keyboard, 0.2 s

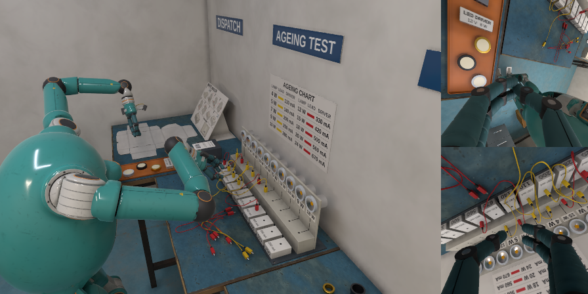R -26 654 1068, 70 67 27, -7 -31 95, 24, tips 0 -21 145, 12 20 147, -12 20 147. L -426 593 1351, 24 86 -45, 41 -51 -75, 0, tips 0 5 144, 12 -3 146, -12 -3 146. Base. Camera 824, -2 45 89, 100 3 0

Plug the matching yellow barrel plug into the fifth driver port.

R> a17 f2 w3 k12 q12
